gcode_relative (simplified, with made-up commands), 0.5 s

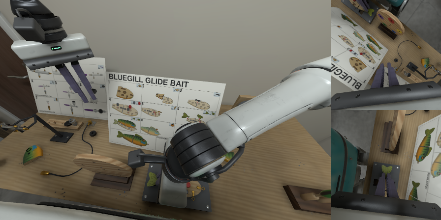R 231 36 51, 1 24 -97, 100 -1 1, 6. L 401 295 227, 0 0 -100, -70 72 0, 13. Base. Head 7 46. Camera 150 10 458, 69 8 -72, 12 -99 0

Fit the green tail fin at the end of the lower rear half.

T1 G91 G1 X0.0 Y0.0 Z-5.6 A0.0 B0.0 C0.0 S6.7
